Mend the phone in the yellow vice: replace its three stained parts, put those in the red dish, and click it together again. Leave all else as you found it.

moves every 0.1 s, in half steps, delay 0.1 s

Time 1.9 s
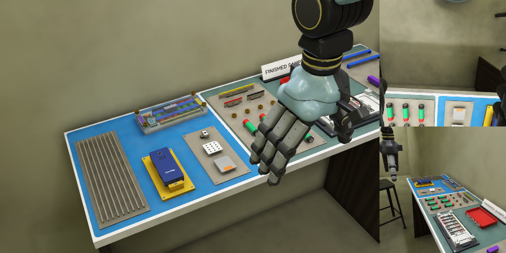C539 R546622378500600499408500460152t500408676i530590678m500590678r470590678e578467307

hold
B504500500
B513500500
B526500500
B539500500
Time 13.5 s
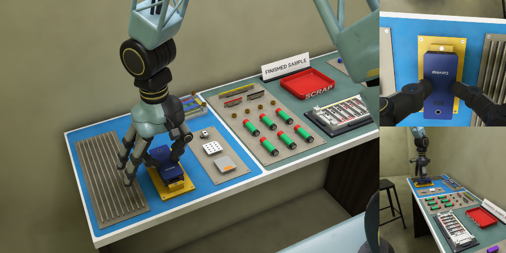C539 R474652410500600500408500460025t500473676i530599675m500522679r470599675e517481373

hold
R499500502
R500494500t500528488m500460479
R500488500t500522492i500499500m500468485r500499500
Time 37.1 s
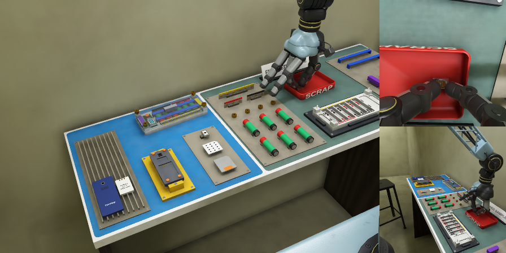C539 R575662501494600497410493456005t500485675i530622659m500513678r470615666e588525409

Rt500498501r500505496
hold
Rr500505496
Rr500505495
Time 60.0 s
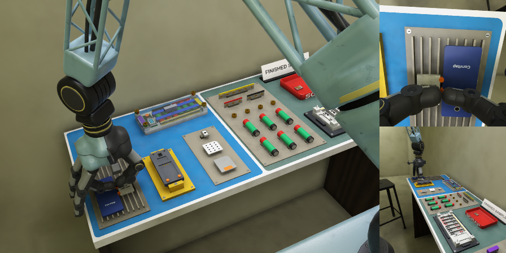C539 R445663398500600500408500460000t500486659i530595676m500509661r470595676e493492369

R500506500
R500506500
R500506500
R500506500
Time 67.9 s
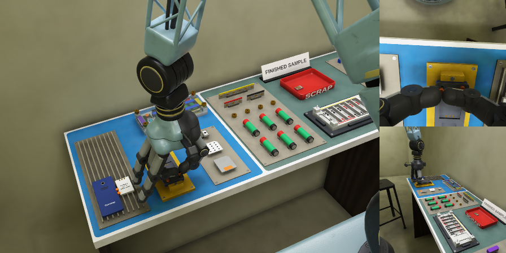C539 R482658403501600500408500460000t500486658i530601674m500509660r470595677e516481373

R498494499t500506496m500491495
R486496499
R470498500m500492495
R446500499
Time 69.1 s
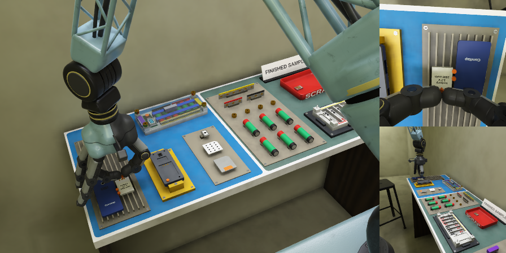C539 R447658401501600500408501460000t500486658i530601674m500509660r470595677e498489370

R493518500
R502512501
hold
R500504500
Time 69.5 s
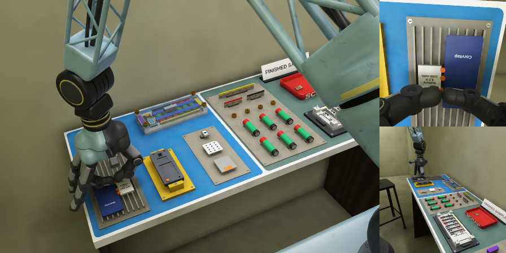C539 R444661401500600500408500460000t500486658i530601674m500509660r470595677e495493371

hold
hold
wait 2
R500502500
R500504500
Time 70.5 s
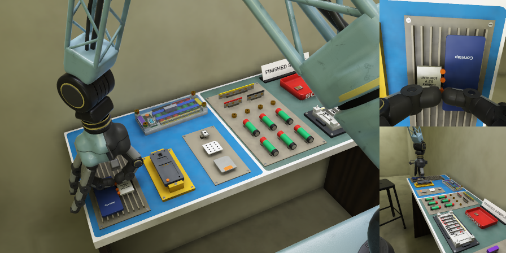C539 R444663401501600500408501460000t500486658i530601674m500509660r470595677e494493371

R500506500
R500504500
hold
R500502500
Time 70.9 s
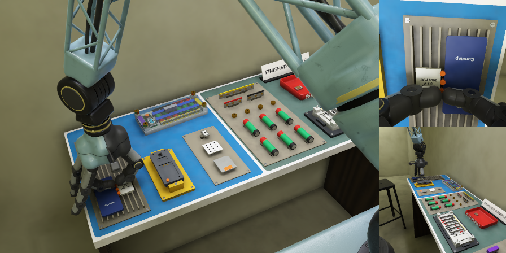C539 R444664401501600500408501460000t500486658i530601674m500509660r470595677e493494371

hold
hold
hold
Rt500503498i500503498m500496498
Rt500500501i500501500m500499500
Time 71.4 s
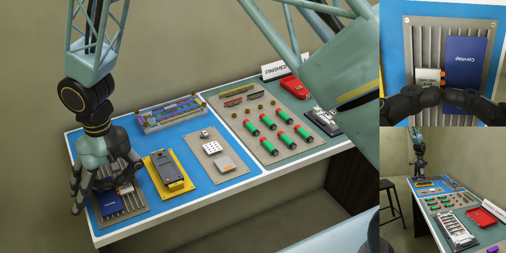C539 R444665401501600500408501460000t500486658i530601674m500509660r470595677e493495371

Rt500499500m500501500
hold
Rt500498500m500502500
Rt500496500i500511493m500506500r500515492
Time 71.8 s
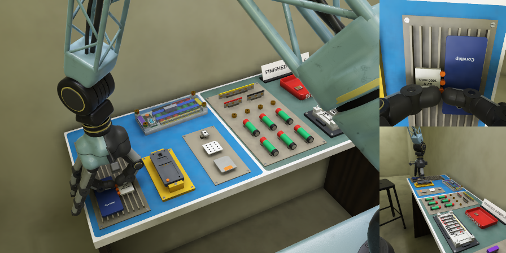C539 R444665401501600500408501460001t500486659i530602674m500510660r470595677e493495371

Rt500495500i500516489m500507500r500522487
Rt500497499i500512492r500522486
Ri500507495r500514490
Ri500506495r500509493
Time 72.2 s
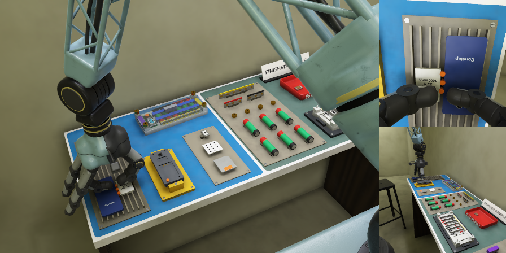C539 R444665401501600500408501460011t500482658i530615665m500516660r470614665e493495371

Ri500506495r500505495
Rr500503497
Ri500505496r500503498
Ri500504496r500503497
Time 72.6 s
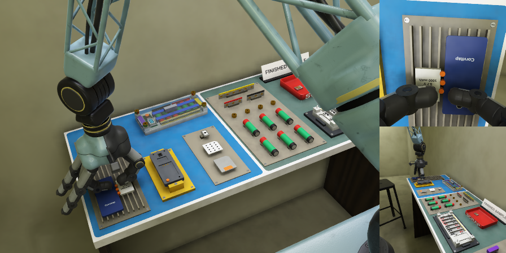C539 R444665401501600500408501460012t500481658i530620661m500517661r470621661e493495371

Rr500503497
R500494500r500502498
R500488500
R506476499
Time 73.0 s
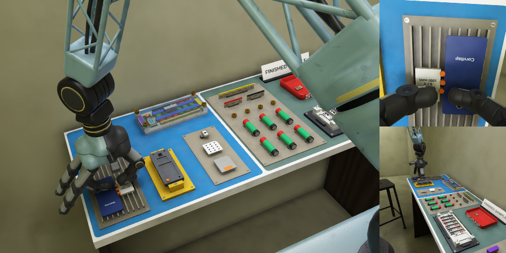C539 R444664401501600500408501460012t500481658i530624657m500517661r470624657e493494371

R517462498
R542460497
R576474499
R600492497
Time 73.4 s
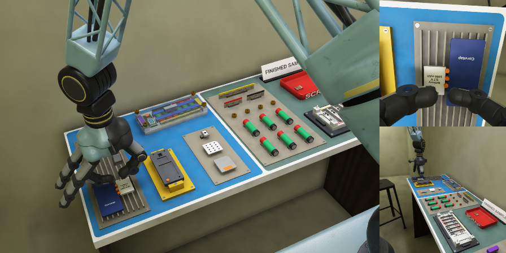C539 R447658401501600501408501460012t500481658i530624657m500517661r470625657e498489369

R606498495
R594498495
R574500495
R550502497
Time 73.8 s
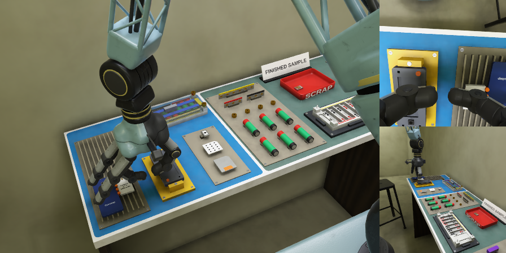C539 R468656400500600501408500460012t500481658i530624657m500517661r470625657e508483370

R531504498
R516504499
R504504501
R500504500
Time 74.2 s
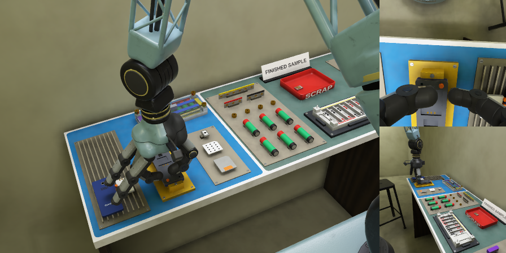C539 R476657400500600500408501460012t500481658i530624657m500517661r470625657e512481371

hold
hold
hold
R500506500
R500512500499500502500
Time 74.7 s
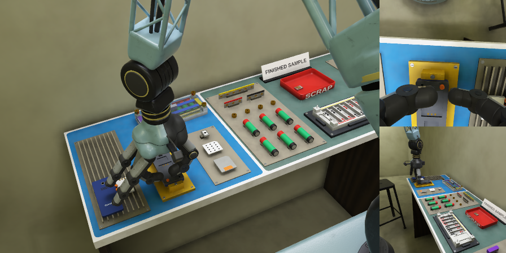C539 R475657400501600500408501460012t500481658i530624657m500517661r470625657e511482371

R500514500
R500512500
R500506500
hold
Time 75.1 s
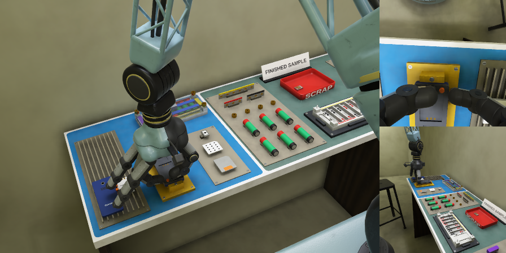C539 R475660400500600500408500460012t500481658i530624657m500517661r470625657e511484373

Rt500502500m500498499
Rt500505500m500494499
R500502500m500495500
Rt500504500m500495500
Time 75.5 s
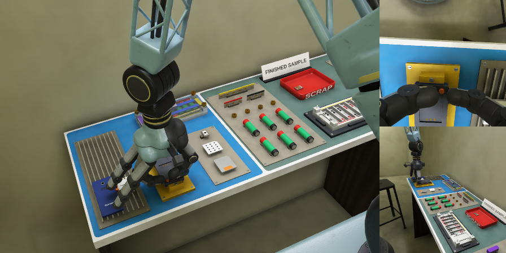C539 R475660400500600500408500460006t500484658i530624657m500514660r470625657e511484373

Rt500504500m500495500
Rm500495500
Rt500500499m500499499r500499501
Rt500503497i500495504m500493495r500495504
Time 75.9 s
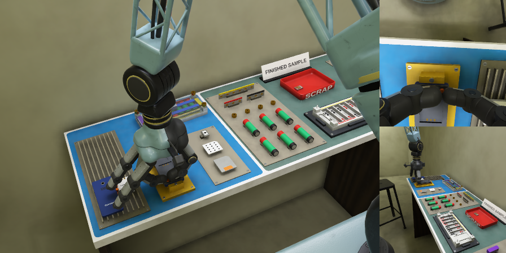C539 R475660400500600500408500460000t500487658i530624657m500510661r470625657e511484373

Rt500507495i500493506m500487491r500493506
Rt500509494i500492506m500485490r500492506
Rt500510494i500492506m500484490r500492506
Ri500492506r500492506
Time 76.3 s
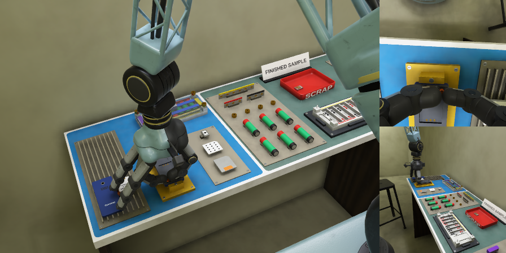C539 R475661400500600500408500460000t500486658i530617663m500509660r470617663e511484373

Ri500492505r500492505
Rt500511494i500492505r500492505
R500496500i500492505r500492505
R500494500i500492505m500483490r500492505
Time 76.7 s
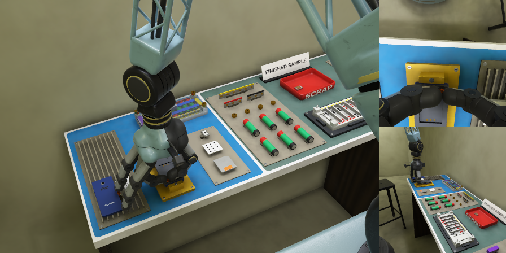C539 R475660400500600500408500460000t500487658i530607669m500510660r470607670e511484373

R500492500i500492504m500483489r500492504
R500488500i500492504r500492504
R500488500
R500490500
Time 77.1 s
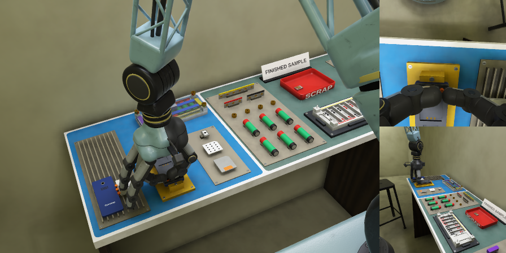C539 R475659400500600500408500460000t500487659i530598675m500509661r470598675e511483372

hold
hold
hold
hold
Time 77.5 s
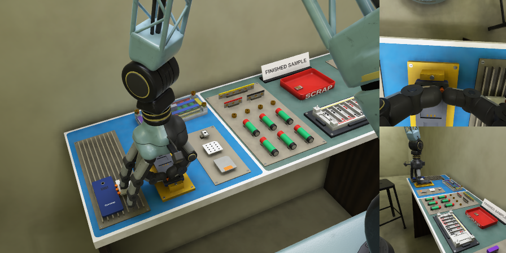C539 R475658400500600500408500460000t500487659i530596676m500509661r470596676e512482372

R500498500t500509494i500499501m500486491r500499501
R500496500t500508495m500488492
R500494500t500507495m500489493
R500492500i500499500m500490494r500499500
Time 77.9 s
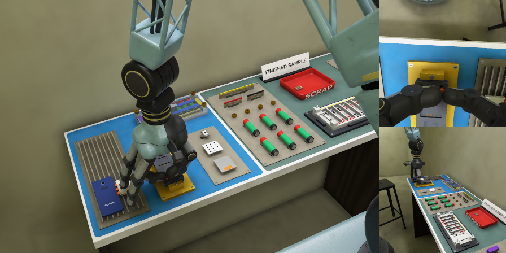C539 R475658400500600500408500460000t500487659i530595676m500509661r470595676e512482372

Rt500506496m500491494e496496492
R500496500
R489498502t500505496
R473498502m500492495
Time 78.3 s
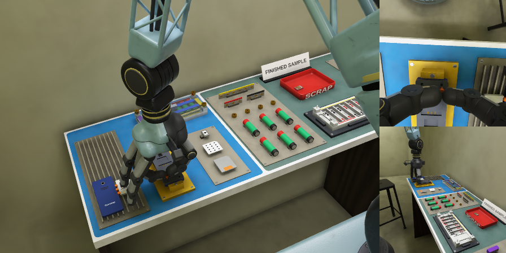C539 R475657400500600500408500460000t500487659i530594676m500509660r470594676e512481370

R454500505
R437500508
R422500511
R413498513
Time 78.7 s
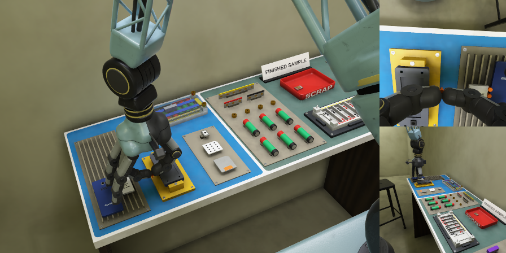C539 R465657401500600500408500460000t500486658i530594676m500509660r470594676e508483370

R409502512
R412504511
R433512510
R458520506
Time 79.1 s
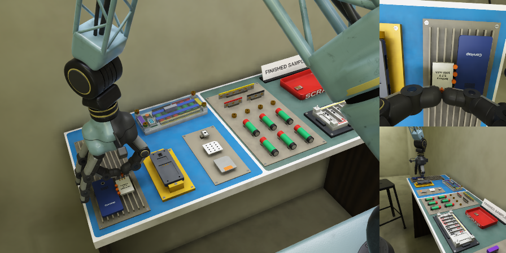C539 R446657404500600500408500460000t500486658i530594676m500509660r470594676e499489371

R480522503
R493518502
R500512500
R503506500
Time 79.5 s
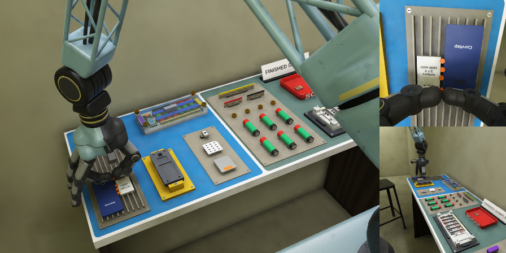C539 R442661404500600500408500460000t500486658i530594676m500509660r470594676e495494372

hold
hold
hold
R500502500
R500504500
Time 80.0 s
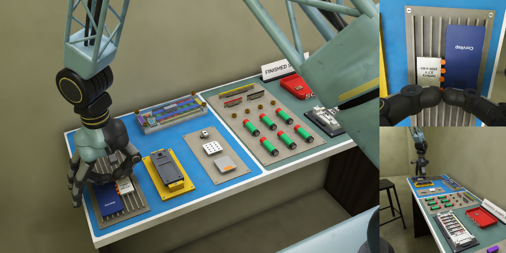C539 R442662404500600500408500460000t500486658i530594676m500509660r470594676e494494372

R500504500
R500504500501500498500
R500504500
R498506499
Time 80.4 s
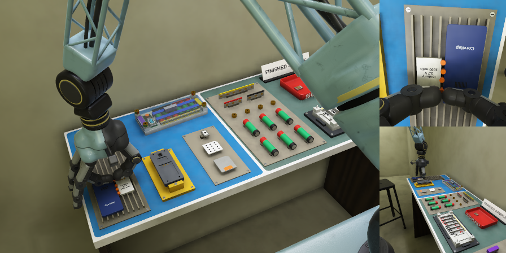C539 R442663404501600500408501460000t500486658i530594676m500509660r470594676e494494372

R500506500
R500506500
R500506500
hold
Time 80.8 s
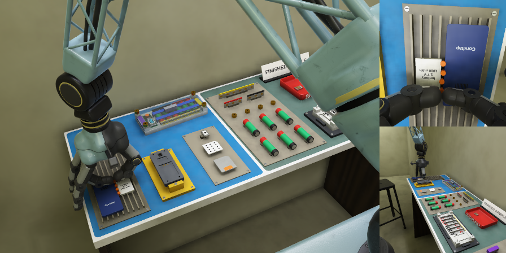C539 R442664404501600500408501460000t500486658i530594676m500509660r470594676e493496372

hold
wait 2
Rt500503498m500496498
Rt500500501m500499500
Rt500499500m500501500
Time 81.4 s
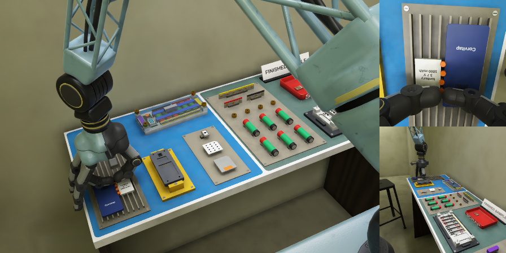C539 R442664404501600500408501460000t500486658i530594676m500509660r470594676e493496372

hold
Rt500498500m500502500
Rt500496500i500514493m500505500r500514493
Rt500495500i500517491m500507500r500520489
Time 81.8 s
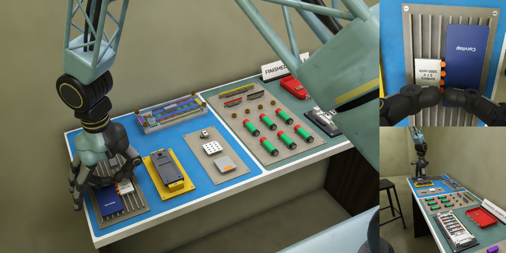C539 R442664404501600500408501460002t500485659i530595676m500511660r470595676e493496372

Ri500517490r500522486
Ri500516489m500503500r500515489
Ri500513490r500511492
Ri500509492r500507495
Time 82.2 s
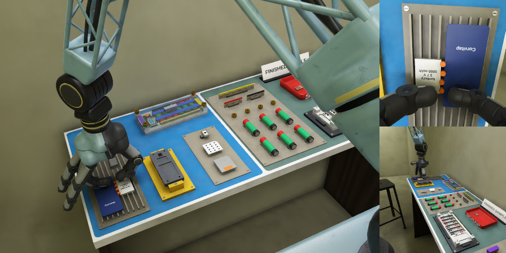C539 R442664404501600500408501460012t500481658i530618663m500517660r470619662e493496372

Ri500505496
Rr500501499
Rt500501500i500501499r500501499
hold
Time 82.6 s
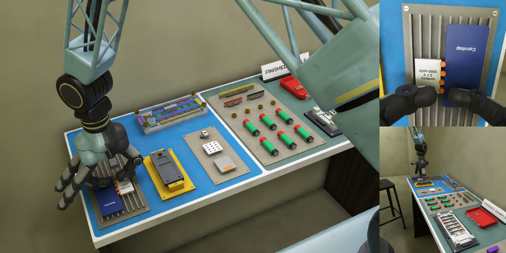C539 R442665404501600500408501460013t500481658i530625657m500517660r470623659e493496372

R501494498i500501499r500503497
R501484498
R500466500i500505496
R500446500
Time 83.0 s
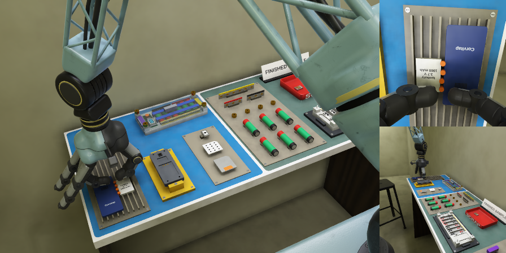C539 R442662404501600500408501460012t500481658i530623659m500517660r470622659e493495372

R500438500i500501499
R502444501
R502462501
R500482500
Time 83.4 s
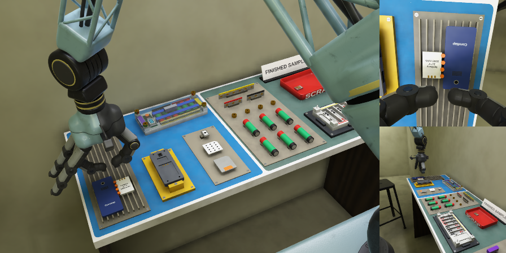C539 R442651404501600501408501460012t500481658i530625657m500517660r470622659e498488368

hold
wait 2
Rt500497503m500503503
Rt500482514m500518513
Rt500459521m500545520
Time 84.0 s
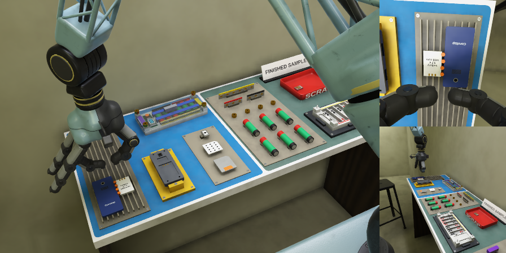C539 R442650404501600500408501460013t500481659i530624657m500517661r470622659e499486368

Rt500441516m500559515
Rt500446505m500552503
Rt500466498m500531497
Rt500481495
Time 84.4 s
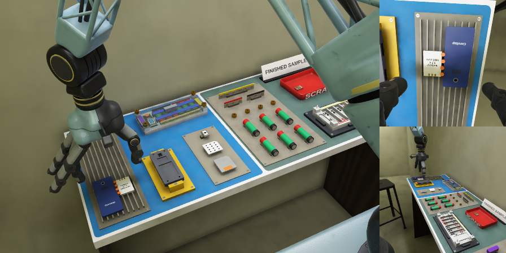C539 R442650404501600500408501460127t500427681i530624657m500577681r470622659e499486368

Rt500491497
hold
R502498501t500501499m500497500r500502498
R508500503t500506500m500493500
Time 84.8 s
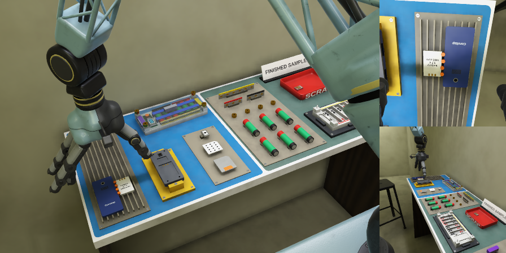C539 R442650404501600500408501460152t500408676i530624657m500590678r470622659e499486368

R516500505t500509499m500491499
R524500505t500510499m500490499r500503497
R527500508t500509499m500490499
R531500508t500508500m500490500
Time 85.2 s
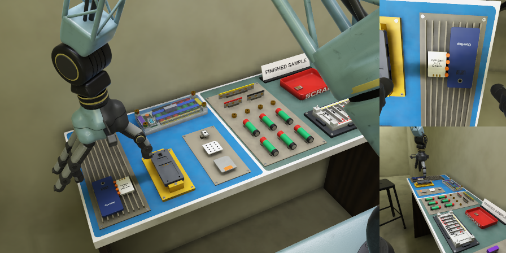C539 R445650405501600500408501460138t500418676i530625657m500579678r470621660e501486368

R531502508t500507500m500490500
R531500508499500502500t500506500m500490500
R531500508t500507500m500489500
R531502508t500507500m500489500
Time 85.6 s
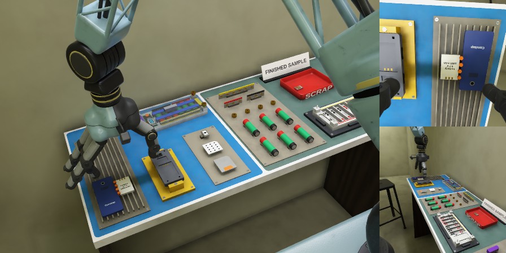C539 R451650407500600500408500460117t500427676i530624657m500567678r470621661e505484369

R531502508t500508499m500489500
R530502510t500508499m500489500
R531500508t500509500m500489500
R531500508t500509500m500488500
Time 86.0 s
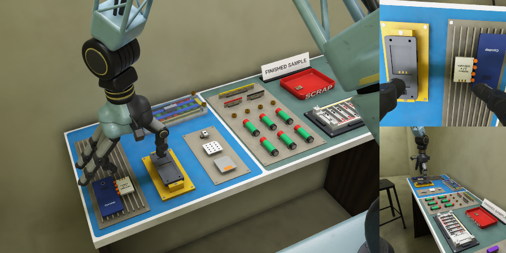C539 R458650409500600500408500460094t500435676i530624657m500553678r470621661e509483371

R530500507t500509500m500488500
R528500509t500509500m500488500
R531500508t500509500m500489500
R531502508t500510500m500490500
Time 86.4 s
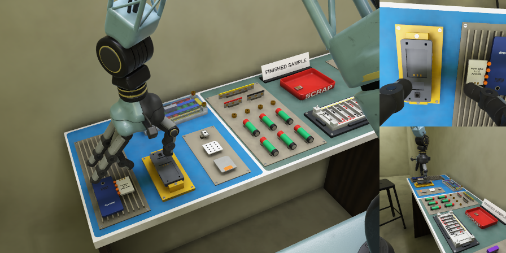C539 R464650410500600500408500460071t500445676i530624657m500539678r470621661e512483372

R531504508t500511500m500495500
R530504510t500512500m500496500
R527504508t500512500m500498500
R519506504t500512500
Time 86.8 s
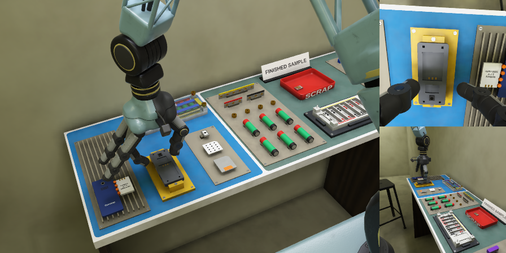C539 R470651412500600500408500460050t500457676i530624657m500530678r470621661e516482374

R510508503t500501499i500499501m500496499
R504508501t500503499i500496503m500492498r500501499
R503506500t500503500i500500499m500501500r500504496
R501504498t500501500i500501499m500501500
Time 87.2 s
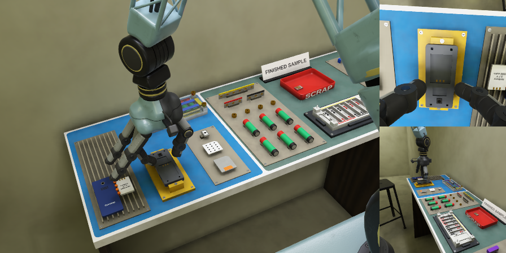C539 R473653413500600500408500460036t500465675i530622659m500524677r470620661e517483375

R500504500t500504500i500500501m500498500r500503497
Rt500502500i500502499m500502501r500505496
Rt500501500m500500501
Rt500501501m500504501
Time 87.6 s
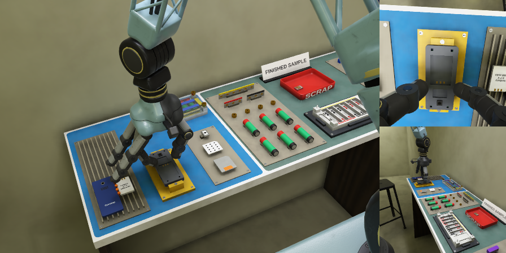C539 R473653413500600500408500460034t500468675i530624658m500525677r470619662e516483375

Ri500501499r500504496
R500502500t500501500
R500508500
R500514500r500504496
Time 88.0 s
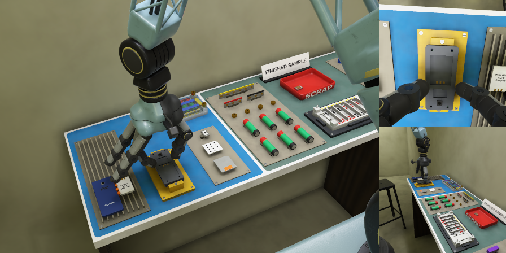C539 R473654413500600500408500460037t500469676i530623658m500529678r470622660e516483375

R500514500i500502498r500503497
R501512498t500503500m500496500
Rt500505500m500495500
R500504500i500502498m500495500
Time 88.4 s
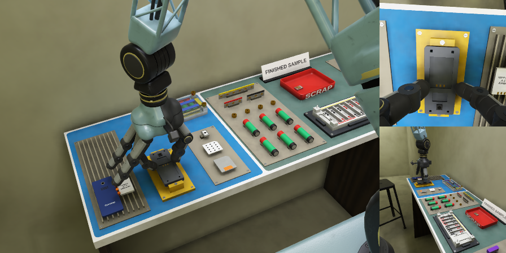C539 R473656413500600500408500460033t500470676i530623659m500527678r470621660e515485376

Rt500505500m500495500
Rt500504500m500496500
Rt500501500i500502498m500496499
Rt500504498i500500499m500493497r500502499
Rt500507498i500496504m500488496r500497502
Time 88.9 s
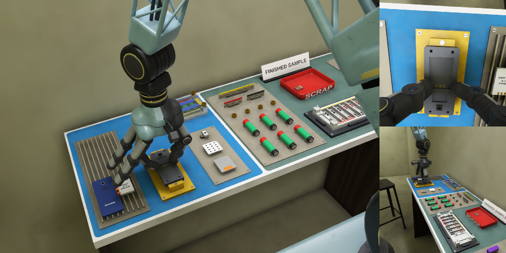C539 R473656413500600500408500460026t500474676i530622659m500523678r470621661e515485377

Ri500493506r500493506
R501498498i500493506r500492506
R501496498i500493505r500492506
R500492500i500494504r500492505
